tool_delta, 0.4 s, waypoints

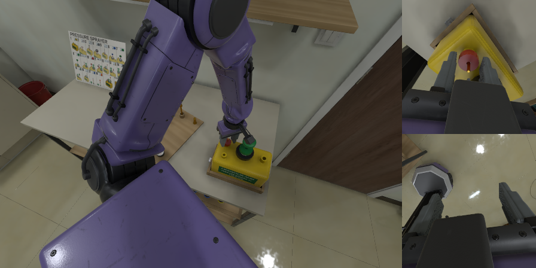R 652 281 -250, 0 100 0, 67 0 -74, 94. L 110 572 352, 0 100 0, 94 0 33, 40. Base. Head 48 56. Camera 746, 0 83 56, 100 0 0

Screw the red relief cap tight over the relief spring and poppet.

R500500500 L500500500500499444500 B500500500
